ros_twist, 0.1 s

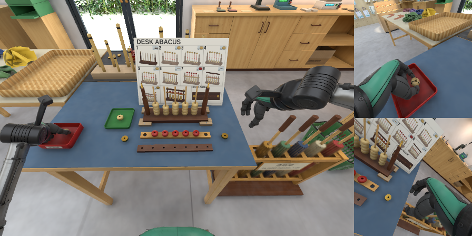R 480 -247 123, -1 0 -100, 100 0 -1, 41, tips 15 19 125, 24 74 125, 6 75 126, -10 40 66, -22 39 59. L 496 465 24, 48 -12 -87, -25 -97 0, 13, tips 15 -27 124, 16 -66 125, 6 -44 66, -10 -42 59, -21 -41 53. Base. Camera 159 0 474, 67 0 -74, 0 -100 0

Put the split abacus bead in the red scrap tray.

right_twist: {linear: {x: 0.000, y: 0.000, z: 0.000}, angular: {x: 0.00, y: 0.00, z: 0.00}}
right_gripper: {position: 0.041}
right_thumb: {thumb_x: 0.000, thumb_y: 0.000, thumb_z: 0.000}
right_index: {index_x: 0.000, index_y: 0.000, index_z: 0.000}
right_middle: {middle_x: 0.000, middle_y: 0.000, middle_z: 0.000}
right_ring: {ring_x: 0.000, ring_y: 0.000, ring_z: 0.000}
right_little: {little_x: 0.000, little_y: 0.000, little_z: 0.000}
left_twist: {linear: {x: 0.000, y: 0.000, z: 0.000}, angular: {x: 0.00, y: 0.00, z: 0.00}}
left_gripper: {position: 0.000}
left_thumb: {thumb_x: 0.000, thumb_y: 0.000, thumb_z: 0.000}
left_index: {index_x: 0.000, index_y: 0.000, index_z: 0.000}
left_middle: {middle_x: 0.000, middle_y: 0.000, middle_z: 0.000}
left_ring: {ring_x: 0.000, ring_y: 0.000, ring_z: 0.000}
left_little: {little_x: 0.000, little_y: 0.000, little_z: 0.000}
cmd_vel: {linear: {x: 0.000, y: 0.000}, angular: {z: 0.00}}
